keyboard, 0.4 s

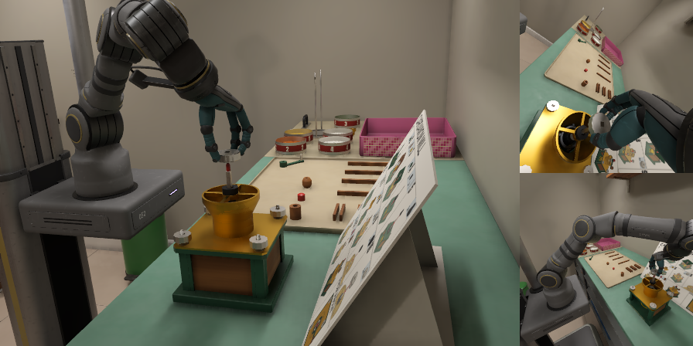R -62 168 692, 3 100 1, 68 -3 73, 34, tips 12 16 104, 21 62 106, 5 63 106. Base. Camera 1203, -2 29 96, 100 6 0

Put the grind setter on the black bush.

> f9 x15
